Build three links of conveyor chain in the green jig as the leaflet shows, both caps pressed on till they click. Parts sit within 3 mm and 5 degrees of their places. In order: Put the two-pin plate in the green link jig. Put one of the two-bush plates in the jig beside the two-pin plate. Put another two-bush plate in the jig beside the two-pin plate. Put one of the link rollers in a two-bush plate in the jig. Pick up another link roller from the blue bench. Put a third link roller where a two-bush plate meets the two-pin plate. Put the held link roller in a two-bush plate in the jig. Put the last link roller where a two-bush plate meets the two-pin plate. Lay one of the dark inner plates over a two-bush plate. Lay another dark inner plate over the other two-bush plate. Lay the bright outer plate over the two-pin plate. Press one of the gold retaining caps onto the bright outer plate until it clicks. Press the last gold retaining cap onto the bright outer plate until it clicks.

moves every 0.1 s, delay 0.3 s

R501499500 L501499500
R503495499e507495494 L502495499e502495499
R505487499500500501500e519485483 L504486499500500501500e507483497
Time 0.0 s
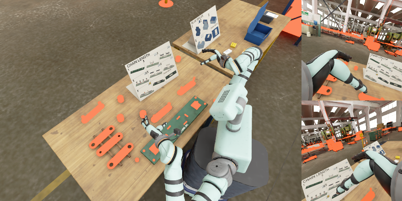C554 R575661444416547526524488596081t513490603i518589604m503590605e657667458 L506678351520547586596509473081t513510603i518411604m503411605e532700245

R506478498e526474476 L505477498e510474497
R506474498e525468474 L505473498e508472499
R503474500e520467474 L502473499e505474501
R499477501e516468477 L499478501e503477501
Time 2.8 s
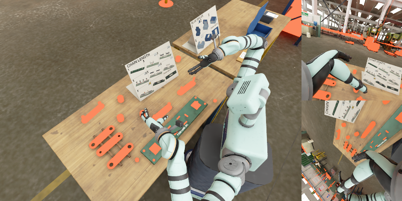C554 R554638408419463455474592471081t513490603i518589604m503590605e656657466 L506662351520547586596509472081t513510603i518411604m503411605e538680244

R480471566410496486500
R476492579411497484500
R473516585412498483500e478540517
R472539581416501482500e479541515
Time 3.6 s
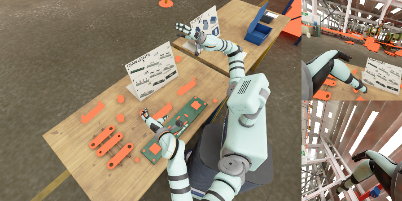C554 R534637465408520534471408475081t513490603i518589604m503590605e639687483 L506662351520547586596509472081t513510603i518411604m503411605e538680244

R496578514448508478500e490528501
R502570504456507478500e492524500
R505562497463506480500e492521499
R506550494471505482500e492517498
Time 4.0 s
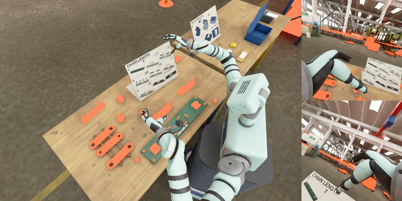C554 R529670478422562504448431551081t513490603i518589604m503590605e635698484 L506662351520547586596509472081t513510603i518411604m503411605e538680244

R507538492478503485500e494513498
R508527492484502488500e496510499
R506517494489502492500e496507499
R503508497494501496500e496503499
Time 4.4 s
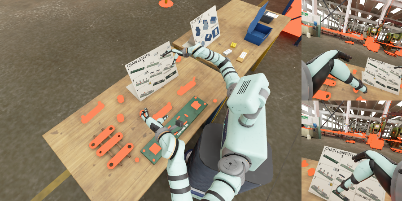C554 R531699475442576470441487580081t513490603i518589604m503590605e632710483 L506662351520547586596509472081t513510603i518411604m503411605e538680244

hold
hold
hold
hold
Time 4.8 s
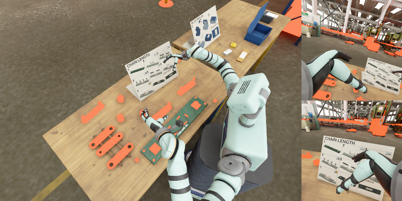C554 R533704473447576462442500582081t513490603i518589604m503590605e631712483 L506662351520547586596509472081t513510603i518411604m503411605e538680244

hold
R502498499
R503497498
R502497499
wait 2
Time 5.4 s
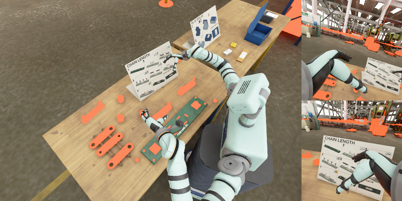C554 R533704473447576463442500582081t513490603i518589604m503590605e632712483 L506662351520547586596509472081t513510603i518411604m503411605e538680244

hold
Le492510505
Re499502500 Le483523511
Le478530518
Le476534523
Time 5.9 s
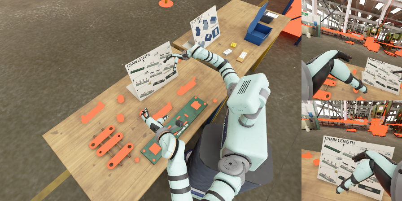C554 R533704473447576463442500582081t513490603i518589604m503590605e632711483 L506662351520547586596509472081t513510603i518411604m503411605e538680244

Le476535528
Le478534532
Le480532536
Le484525533
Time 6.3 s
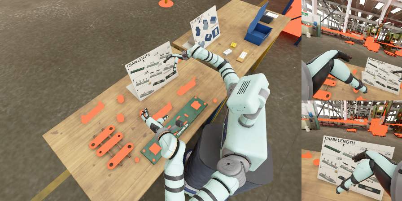C554 R533704473447576463442500582081t513490603i518589604m503590605e631712483 L506662351520547586596509472081t513510603i518411604m503411605e527696254

hold
hold
hold
hold
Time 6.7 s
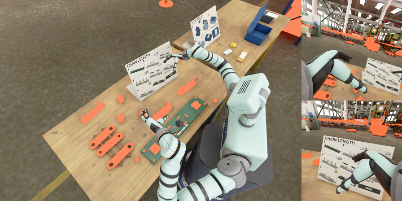C554 R533704473447576463442500582081t513490603i518589604m503590605e631712483 L506662351520547586596509472081t513510603i518411604m503411605e522705264

hold
Re492508498
Re484520495
Re479525493
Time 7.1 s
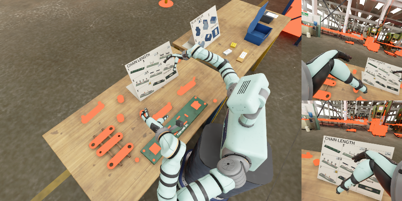C554 R533704473447576463442500582081t513490603i518589604m503590605e631712483 L507662351520547586596509472081t513510603i518411604m503411605e521706265

Re477525491
Re483517493
hold
hold
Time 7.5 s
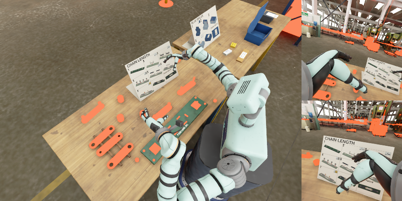C554 R533704473447576462442500581081t513490603i518589604m503590605e626719481 L506662351520547586596509472081t513510603i518411604m503411605e521706265

hold
hold
hold
Ri499500500m500496500
